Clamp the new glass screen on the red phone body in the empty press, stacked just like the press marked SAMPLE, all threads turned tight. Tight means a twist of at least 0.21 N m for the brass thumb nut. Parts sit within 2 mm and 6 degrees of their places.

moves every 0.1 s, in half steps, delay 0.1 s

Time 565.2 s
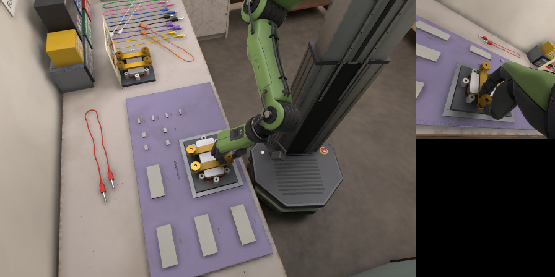C560 R518665328502600499401502513015t504532623i524558624m512565625r490543556e538596399

R502500503503514501500t525542477i496488495m493474487
R501500504
R501500504
R501500504500502500500t525541477i496486493m499476487
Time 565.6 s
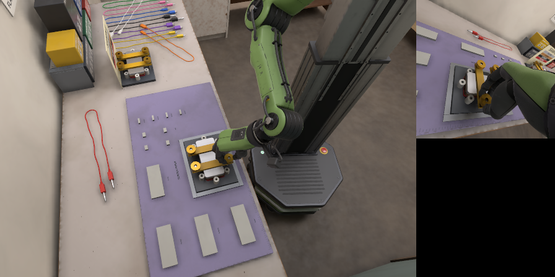C560 R518665328502600500403502523014t504533622i525559624m505565625r490543556e540598395

hold
hold
R501500502500500500500
hold
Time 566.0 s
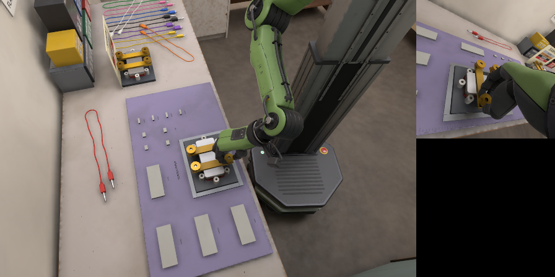C560 R518665328502600500403502523014t505533622i526559624m507565625r490543556e540598395

Ri495484493
hold
Rt518532487i496487495m499481491
Rt508511497i498496498m499493497
Rt500499500i500501500m500501500
Rt500498500i500503500m500502500
Rt501497500i500504500m500503500
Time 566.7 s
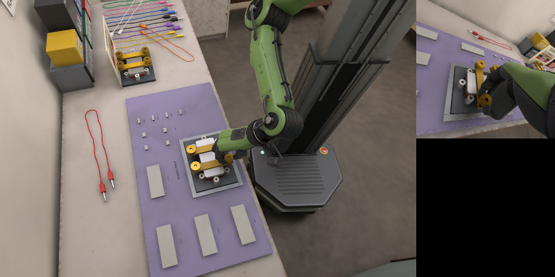C560 R518665328502600499403502523017t504531623i526559624m506566625r490543556e540598395

R501500502t502497500i500504500m500504500
Rt507489501i499511501m500508500r500498504
Rt508492501i498512501m500504500r500497506
Rt507495501i498507501r500498508
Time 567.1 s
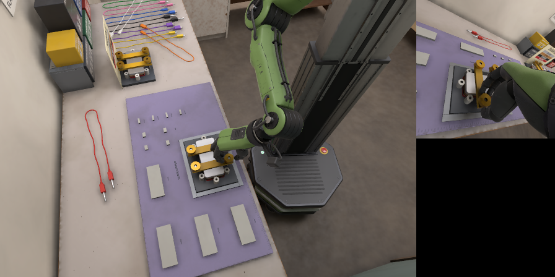C560 R518665329502600500403502524032t508524623i526568625m507573625r490541558e540598395

Rt504499501
Rt503500501r500500504
hold
hold
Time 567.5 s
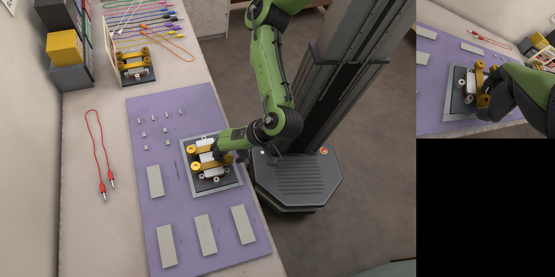C560 R518665328502600500403502524037t514521624i524573625m507573625r490540565e540598395

Rr500500501
hold
hold
R502498499500502500500
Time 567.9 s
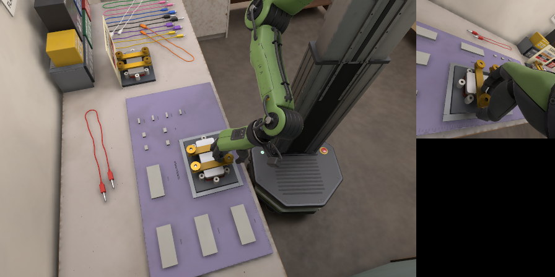C560 R518665328502600500403502524037t515521625i524573625m507573625r490540566e540598395

hold
hold
R500500500
hold
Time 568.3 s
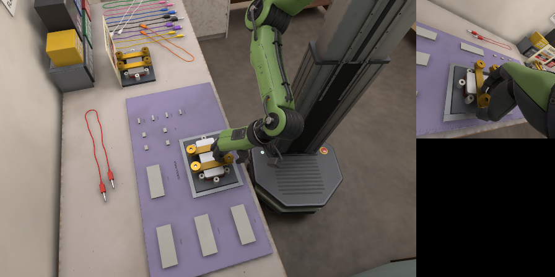C560 R518665328502600500403502524037t515521625i524573625m507573625r490540566e540598395

hold
hold
hold
hold
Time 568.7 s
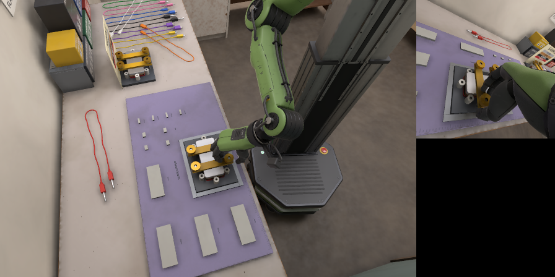C560 R518665328502600500403502524037t515521625i524573625m507573625r490540566e540598395

R501492502501498502500
R499482503
R499468503501498504500
R500460500500498507500
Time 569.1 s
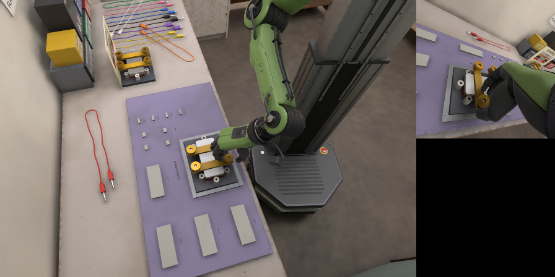C560 R518662329500600500403500523037t515521625i524573625m507573625r490540566e539598395

R502470499501498504500
R502488499
hold
R500500500
B499500499
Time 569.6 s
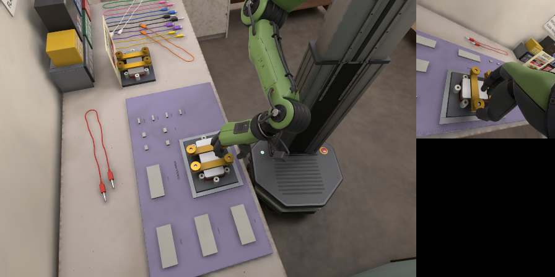C560 R518657329498600500403498522037t515521625i524573625m507573625r490540566e537596396

B492500495
B482500488
B477500484
B483500488
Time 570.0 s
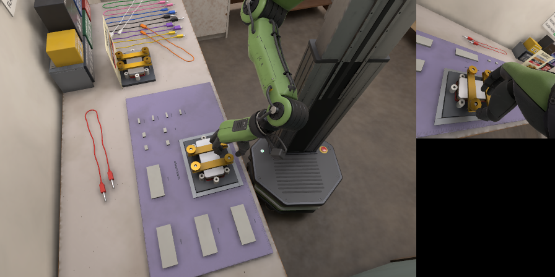C560 R517658332498600501403498524037t515521625i524573625m507573625r490540566e537596400

hold
hold
hold
hold
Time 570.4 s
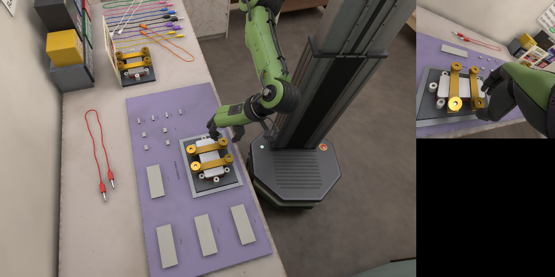C560 R515657341498600500403498526037t515521625i524573625m507573625r490540566e537596407

hold
hold
hold
hold
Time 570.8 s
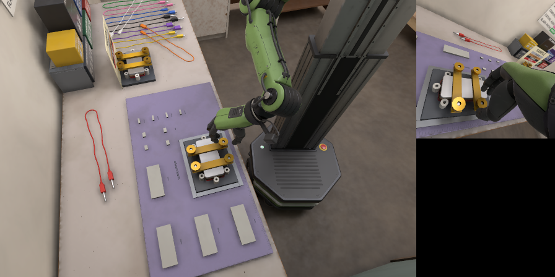C560 R515657341498600500403498526037t515521625i524573625m507573625r490540566e537596406

R501502497500492500500
R498500501500482500500
R499500506500476500500
R501500504499472498500
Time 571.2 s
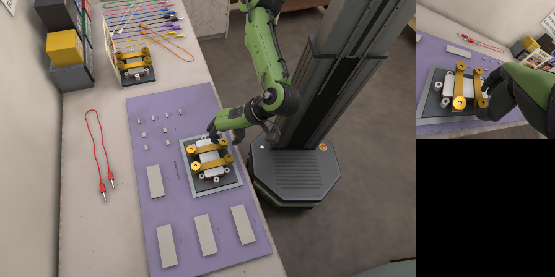C560 R515658340498600500402498520037t515521625i524573625m507573625r490540566e536595408

R501502502499466498500
R500502500500464500500
R501502502500462500500
R499502503500462500500
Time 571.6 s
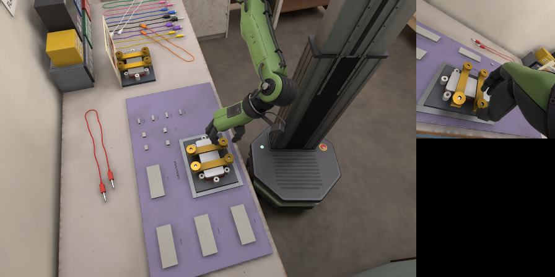C560 R515658341499600500400499497037t515521625i524573625m507573625r490540566e532591413

R501502504500462500500
R501502502500462500500
R501502502500462500500
R499502503500462500500
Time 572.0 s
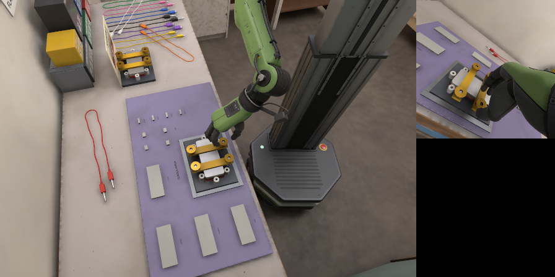C560 R515658341499600500405499470037t515521625i524573625m507573625r490540566e528584418

R499502503500462500500
R499504503499464498500
R499504503499464498500
R499502503500462500500
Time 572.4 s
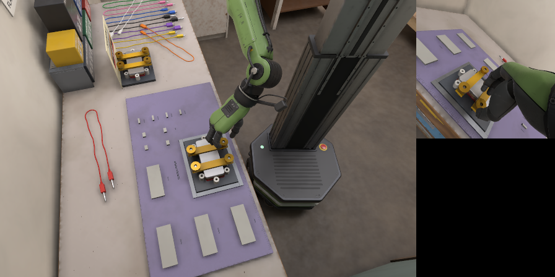C560 R515659342499600500416499446037t515521625i524573625m507573625r490540566e523577421

R499502503502462499500
R499502503502462499500
R499502503502462499500
R499502503502462499500
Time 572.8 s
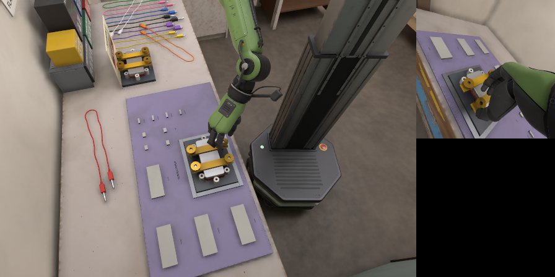C560 R515659342500600500434500425037t515521625i524573625m507573625r490540566e518569421

R499504503500464500500
R499504503500466500500
R499502503499468498500
R501500502499474498500
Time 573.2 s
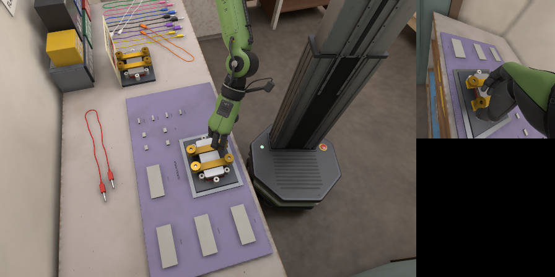C560 R515660343500600501456500410037t515521625i524573625m507573625r490540566e514563419

R500500500500484500500
hold
hold
R500506500498502501500
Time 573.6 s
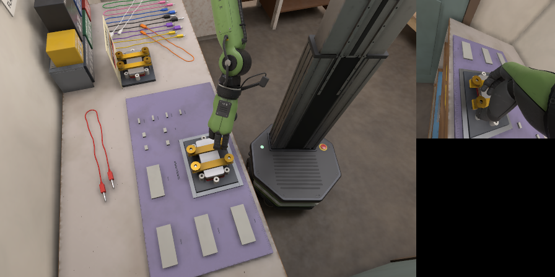C560 R515660343500600500468500405037t515521625i524573625m507573625r490540566e513561418

R498514501
R499522503497500502500
R501524502496500501500
R503518501
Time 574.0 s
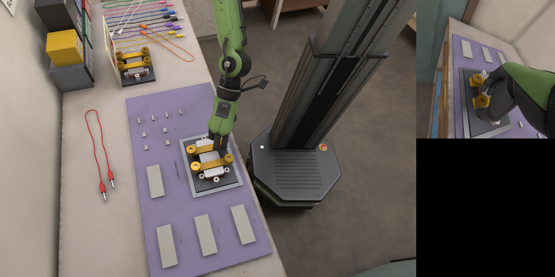C560 R514663343499600499467499405037t515521625i524573625m507573625r490540566e515565420

R502506499498500501500
hold
hold
R500500500
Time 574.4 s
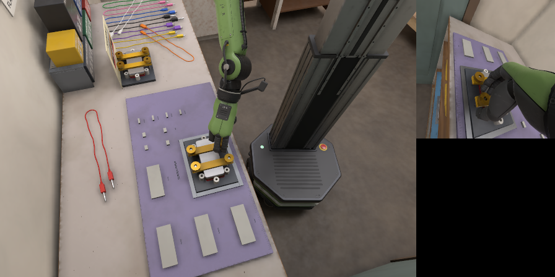C560 R515665343499600498468497405037t515521625i524573625m507573625r490540566e518568422

R500500500t500505500i500496500m500496500
Rt500506500i500495500m500495500
Rm500495500
Rt500505500i500495500m500495500
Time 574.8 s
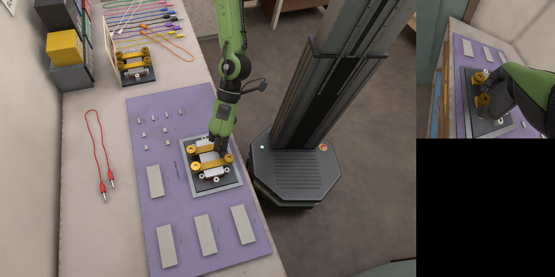C560 R514665343499600498468497405028t515525625i524569625m506569625r490540566e518568422

Rt500505500i500495500m500495500
Rt500500499i500495500m500495500
Ri500495500m500499500
Rt502517495i498493498m499492497r500500499
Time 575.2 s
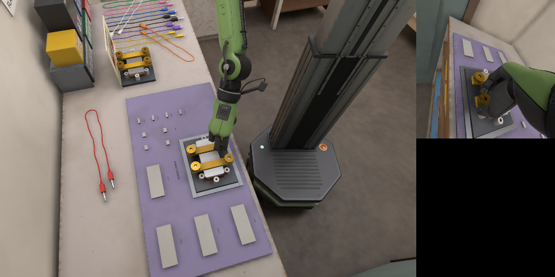C560 R514665343499600498467497405022t515527625i524565626m507565626r490540566e518568422

Rt504534488i497486495m499485493r500500497
Rt506544478i496480491m499480489
Rt506542479r500500497
Rt505542479i497478491m499479489r500500497
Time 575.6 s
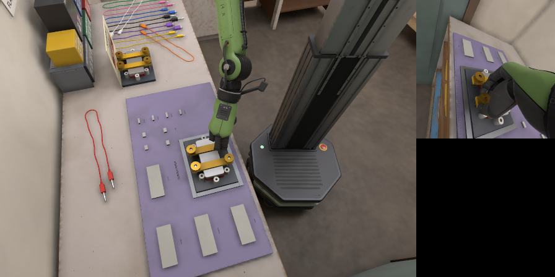C560 R515665343499600498468497405018t516531624i523563625m507564625r490540563e518568422

Rt504538481i498480492m498480490
Rt502532486i499484494m498484493r500500497
Rt502530488i498485495r500501497
Rt503534485i497483494m501483492
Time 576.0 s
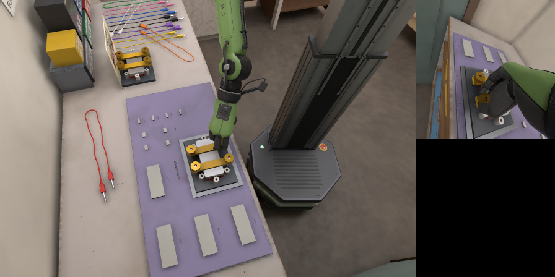C560 R515665343499600498468497405017t515531624i524563625m505564625r490540560e518568422

R499500498502512499500t504539481i496480492m500479490r500501498
R498500497503542498500t504541479i497479491m499478489r500501498
R498500497505568497500
R496500498503580498500r500501499
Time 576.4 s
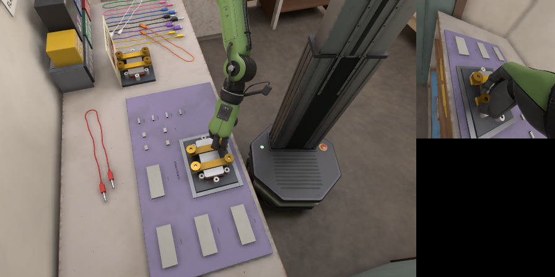C560 R515665343500600499450499413015t515531624i524563625m500559624r490542557e519570422

R498498497503580498500t505541479i495479491m505486493r500501499
R498498497502580499500
R498498497502582499500
R499498496500582500500
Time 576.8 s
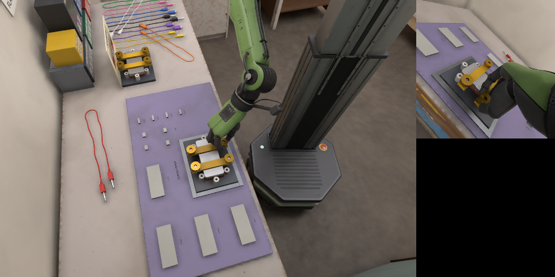C560 R515665343502600501412502453015t512531624i525562625m502560624r490543556e527581421

R498500494500582500500
R497500495501582502500
R498500497501570502500
R499500498501540502500t511541479m503482491r500501500
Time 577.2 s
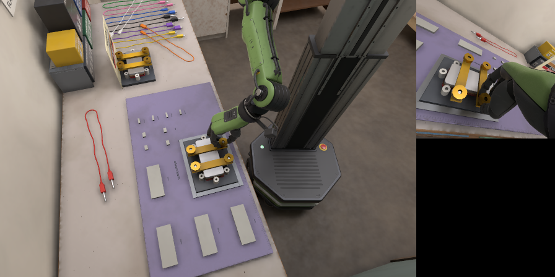C560 R515665342501600500400501509015t510532624i525561625m502561624r490543556e535593413

hold
hold
hold
Rt510542478i495478490m498482491
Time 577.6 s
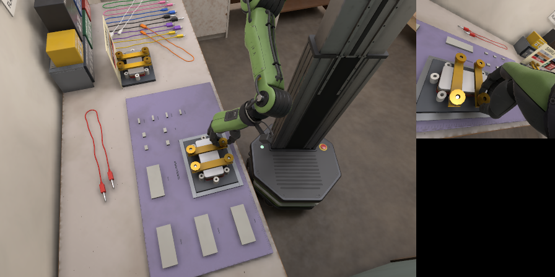C560 R514665343501600500402501520016t512531624i526562625m507562625r490544556e538596409

hold
R499500498500500500500
Rt511541478i492479490
hold
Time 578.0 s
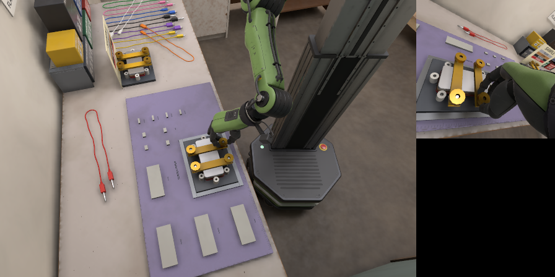C560 R515665343501600501402501520014t512531624i529561624m506561624r490544556e538596409

hold
Rt512541478i491478490
R500500500500500500500
hold
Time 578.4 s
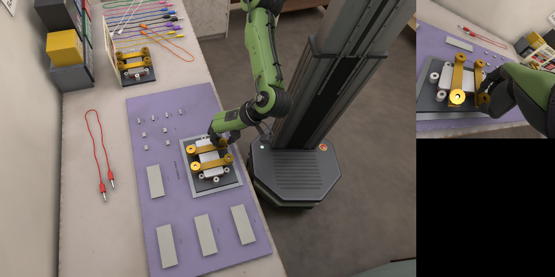C560 R515665343501600501402501520015t512531624i527562625m506561624r490544556e538596409

hold
hold
hold
R500500500
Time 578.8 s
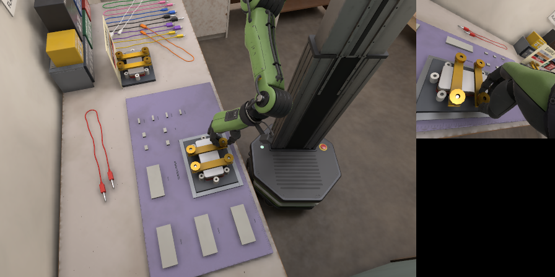C560 R515665343501600501402501520016t514531624i526563625m506561624r490544556e538596409

hold
hold
Rt508533486i495481492m500488494
Rt503512497i498493498m500496499
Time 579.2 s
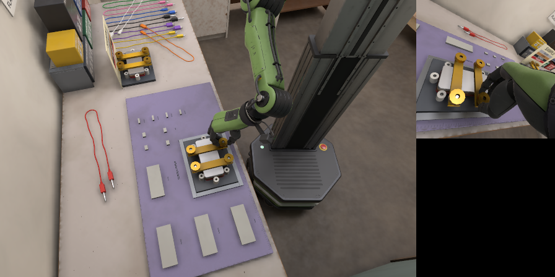C560 R515665343501600501402501520016t515531624i526563625m506561624r490544556e538596410

Rt500499500i500501500m500501500
Rt500498500i500502500m500502500
Rt500497500i500503500m500504500
Rt500497499i500504500m500504500
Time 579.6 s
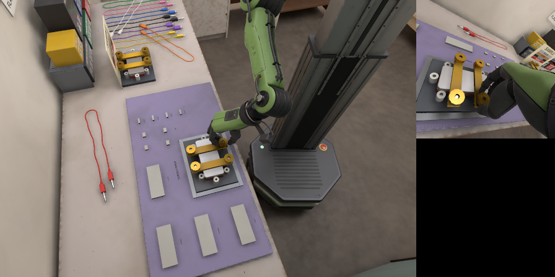C560 R514665343501600501402500520021t514528625i527565625m506563624r490544556e538596410

Rt501491499i500510500m500511500r500498504
Rt501493500i499510500m500508501r500497506
Rt501496501i498509500r500497507
Ri496504500r500499506
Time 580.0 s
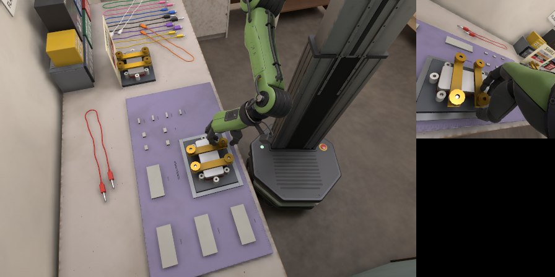C560 R514665343501600501402501520038t515520624i526575625m506572625r490541560e538596409

Rt500501500i498500500r500500504
Ri498498500
Rr500500501
Ri500498500r500500501
Ri500498500
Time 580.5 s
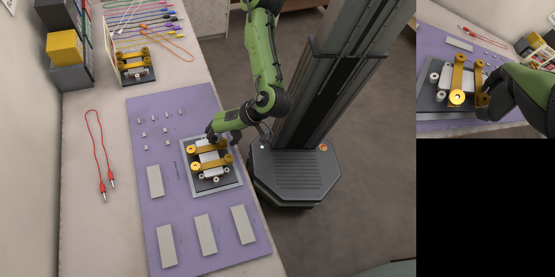C560 R514665343501600501402501520038t515521624i523575625m506573626r490540566e538596409

Ri501498500
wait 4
R499498498497478499500
R501496497499458498500
R499494498499448498500i500499500
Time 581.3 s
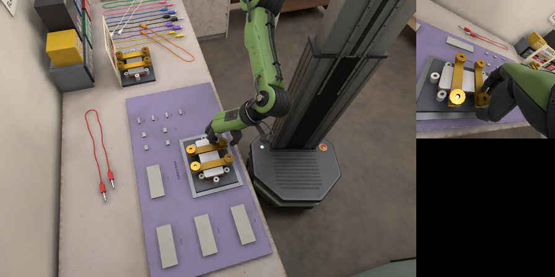C560 R514665343501600500401501515037t515521624i524573625m506573626r490540566e537595411

R502494499499446498500
R502496499500446500500
R502500499500448500500
R500502500499448498500
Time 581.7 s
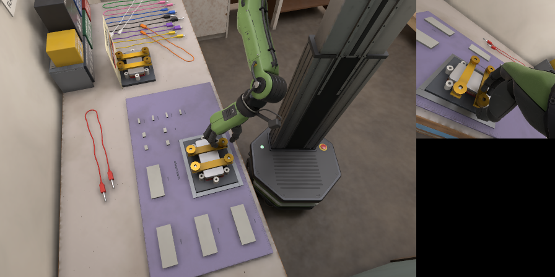C560 R514664343501600501403501477036t515521624i524572625m506573626r490540566e531588417

R501504502499448498500
R501504502500448500500
R501504502500450500500
R500502500500468500500
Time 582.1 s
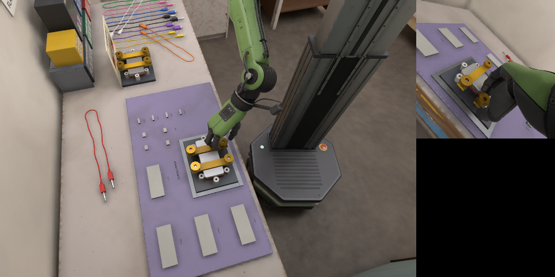C560 R514665343501600501418501443036t515521624i524572625m506573626r490540566e525580421

R500502500
hold
hold
Rm501500500
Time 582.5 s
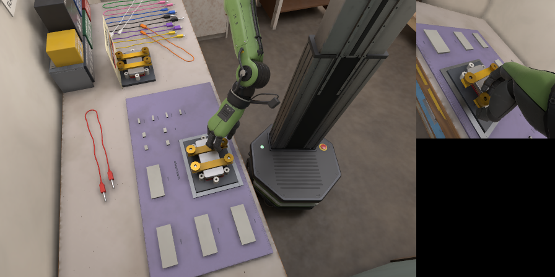C560 R514665343500600501427501432036t515521624i524572625m506573625r490540566e524577422

hold
hold
Rt500505500i500496500m500495500
hold
Ri500496500m500495500
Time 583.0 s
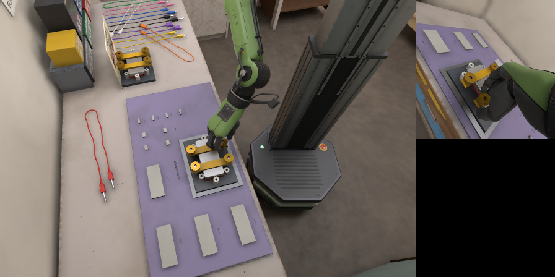C560 R514665343500600501427501432032t515523624i524570625m507570625r490540566e524577422

Rt500504500i500496500m500495500
Rt500504500i500496500m500495500
Rt500504500i500496500m500495500
Rt500504500i500495500m500500499
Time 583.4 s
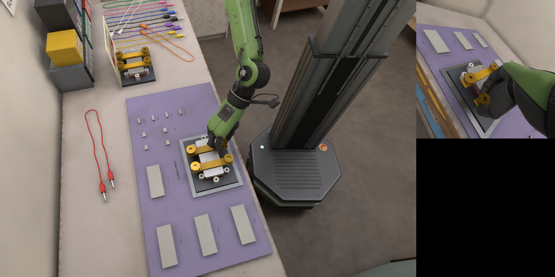C560 R514665343500600501427501432022t515528624i524565625m507565626r490540566e524577422

Rt500499500i500498500m500501500
Rt501513496i499494498m499492497r500500499
Rt503529489i498487495m499484494r500500497
Rt503531488i498485495m499483493
Rr500500497
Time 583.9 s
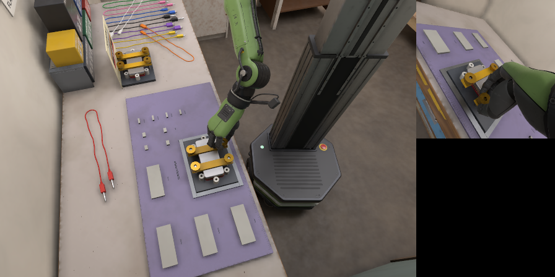C560 R514665343501600501427501432019t516530624i524564625m506565625r490541565e524577422

Rt503530488m499484493r500500497
Rt503530487i497486495m499483493
Rt503531487i497485495r500500497
Rt503532486i497485494
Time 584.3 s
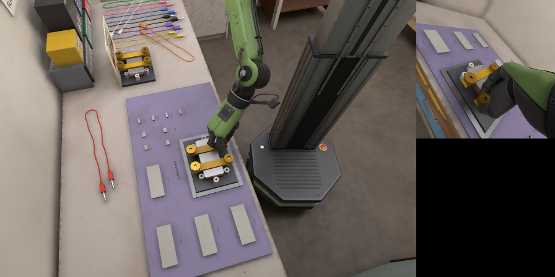C560 R514665343500600501427501432018t516531624i524563625m505564625r490541561e524577422

Ri497484494m500482492r500501497
Rt503533485r500501497
R500500500500516500500t503534484i497483493
R500500500499542498500t503536483i498482493m500481491r500501498
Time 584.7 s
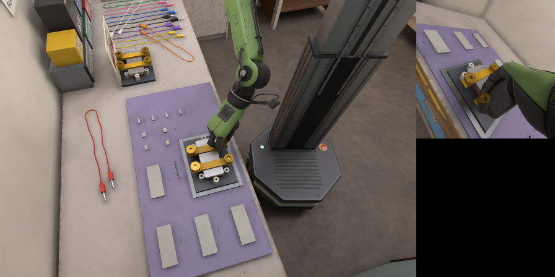C560 R514665343500600501427501432018t516531624i523563625m505564625r490541558e524577422

R500500500501560497500t505540480i497480492m500479490
R499498498502566499500t506540479r500502499
R498498497502568499500
R497498499501568502500t511539480m503480490
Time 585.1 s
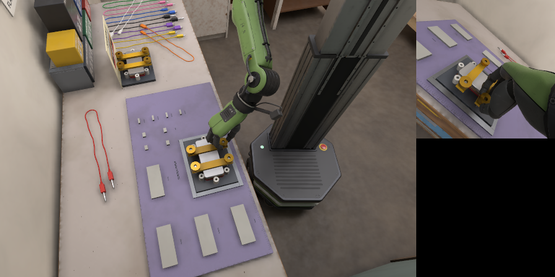C560 R515665342502600500407502462015t510532623i524562625m502562625r490543556e529585419

R498498501501568502500
R498500501501568502500t515540479
R498500501501552502500
R501500502501526502500
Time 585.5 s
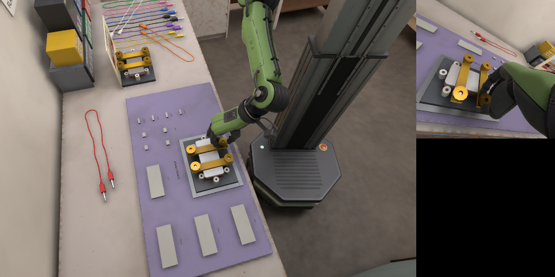C560 R514665342502600500400502510015t508531623i524561625m503562625r490544555e536594411

hold
R499500503
Rt516540479i496481492m502479489
hold
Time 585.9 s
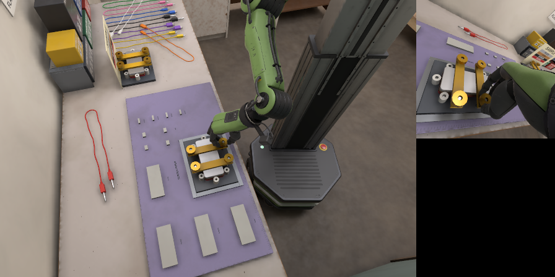C560 R514665342501600500402501521015t508532623i524561625m503563625r490544555e538596409

hold
R501500502500500500500
hold
hold
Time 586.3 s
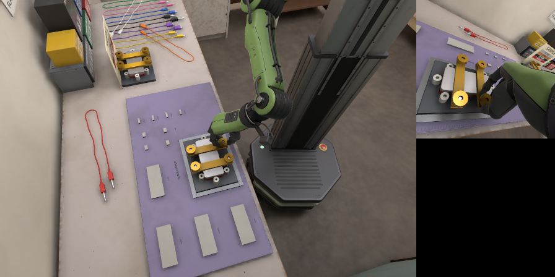C560 R514665342501600500402501520014t508532623i522561625m499561624r490544555e538596409

Rt517540478i498480491
R500500500500500500500
hold
Rt512540478i496478490
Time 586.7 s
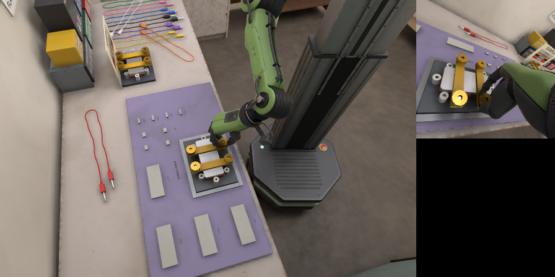C560 R515665342501600500402501520014t513532624i524562625m499560624r490544555e538596409

hold
hold
Rt506522492i497488496m504489495
Rt501500500i501500500m500499500
Rt500499500i500501500m499501500
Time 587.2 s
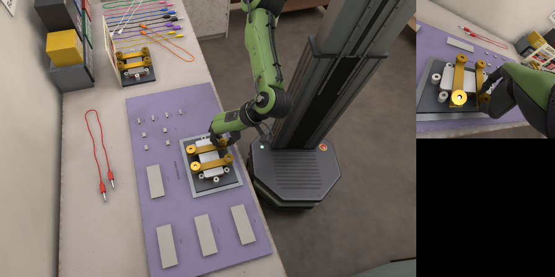C560 R514665342501600500402501520014t513531624i524562625m500559624r490544555e538596409

Rt501498500i500503500m499502500
R501500497t501498500i500504500m499504500
Rt502492500i500509500m500509500r500499502
Rt502492500i500509500m504513500r500497506
